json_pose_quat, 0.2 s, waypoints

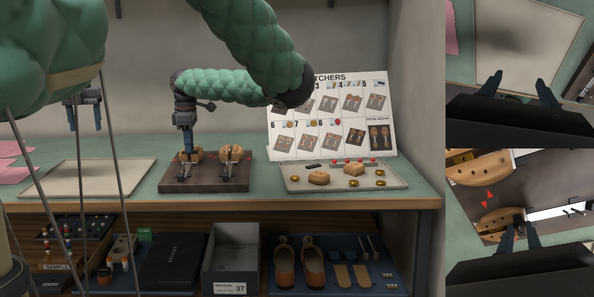R 771 47 82, 0 0 -100, -96 -29 0, 25. L 626 326 172, 0 0 -100, 30 -95 0, 70. Base. Camera -509 -623 507, 88 38 -29, 38 -92 -5
{"right": {"position": [0.771, 0.047, 0.082], "rotation": [0.001, 0.802, -0.597, 0.002], "gripper": 0.025}, "left": {"position": [0.626, 0.326, 0.172], "rotation": [0.001, 0.988, 0.151, -0.001], "gripper": 0.070}, "base": [0.000, 0.000, 0.000]}

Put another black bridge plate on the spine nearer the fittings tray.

{"right": {"position": [0.776, 0.032, 0.108], "rotation": [0.001, 0.809, -0.588, 0.002]}, "left": {"position": [0.626, 0.326, 0.173], "rotation": [0.000, 0.988, 0.151, -0.001]}}
